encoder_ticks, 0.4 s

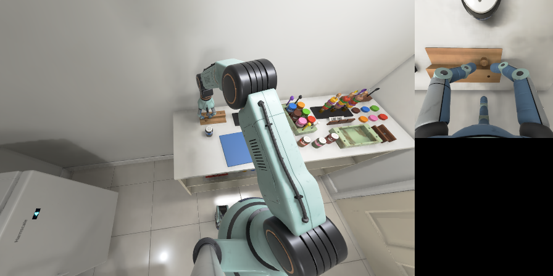R joints -21 55 71 -2 49 -47, 580 224 54, 1 0 -100, 36 93 0, 70, tips 0 -25 147, 19 11 147, -71 41 147. Torso joints 317. Base. Camera 34 210 731, 49 0 -87, 1 -100 0
1812,2677,2860,2025,2604,1518,70,0,-25,147,19,11,147,-71,41,147,317,0,0,2048

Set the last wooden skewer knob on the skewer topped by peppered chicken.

1811,2713,2846,2024,2582,1520,70,0,-25,147,19,11,147,-71,41,146,317,0,0,2048
